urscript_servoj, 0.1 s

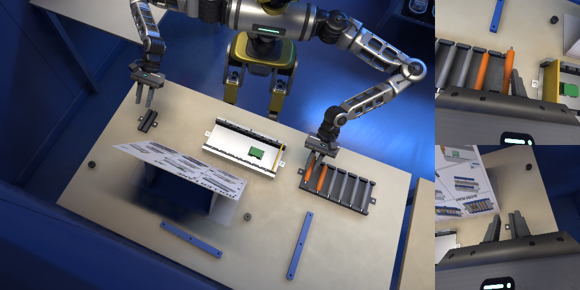R joints 108 103 -109 135 -127 61 51, 403 -403 1002, 70 -13 -70, -18 -98 0, 30. L joints 77 69 -93 121 -136 51 56, 494 251 922, 65 -14 -74, -20 -98 0, 16. Torso joints 406. Base. Camera 927 -18 1979, -39 -7 -92, -21 98 1
servoj([1.8909, 1.8004, -1.8961, 2.3641, -2.2203, 1.0607, 0.8971]) # right
rq_move(185) # right
servoj([1.3518, 1.2050, -1.6190, 2.1087, -2.3679, 0.8951, 0.9790]) # left
rq_move(217) # left
set_torso([0.406])
set_base([0.000, 0.000, 0.0000])

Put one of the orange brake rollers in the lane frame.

servoj([1.3583, 1.0957, -1.5793, 2.1818, -2.4060, 1.0512, 1.0979]) # left
rq_move(255) # left
set_base([0.000, 0.000, 0.0003])
